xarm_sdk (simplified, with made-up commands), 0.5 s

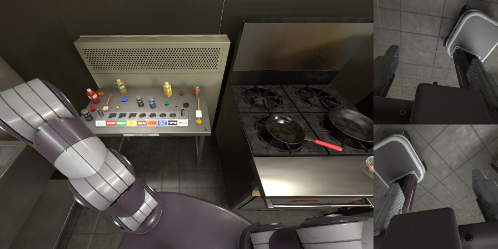R 163 -458 1073, 0 0 -100, -26 -97 0, 94. L 169 454 1074, 0 -1 -100, 26 -97 1, 94. Base. Head 16 50. Camera 13 20 1701, 62 18 -77, 28 -96 0
right.set_servo_cartesian([162.6, -457.8, 1073.4, 179.9, -0.2, -15.1])
right.set_gripper_position(850)
left.set_servo_cartesian([168.9, 454.2, 1073.9, 179.7, 0.1, 14.9])
left.set_gripper_position(850)
base.move(0.0, 0.0, 0.0)
head.move(16.2, 50.2)

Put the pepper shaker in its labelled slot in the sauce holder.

right.set_servo_cartesian([163.2, -458.1, 1073.2, 179.9, -0.2, -15.1])
left.set_servo_cartesian([169.7, 453.9, 1073.9, 179.7, 0.1, 14.8])
base.move(67.8, 118.3, 5.3)
